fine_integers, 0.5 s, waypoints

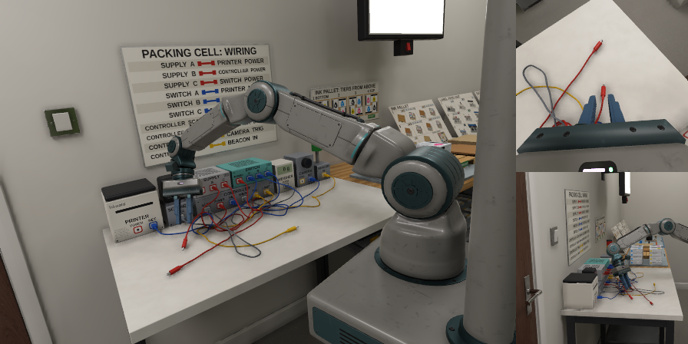R 651 185 77, -34 32 -88, 69 73 0, 22. Base. Camera -139 569 415, 73 -64 -25, -68 -73 -10
65115,18491,7652,-9884,-24843,-2485,2155,0,0,0

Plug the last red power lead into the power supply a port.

64287,20349,5011,-7081,-25663,-1772,2155,3,0,-3
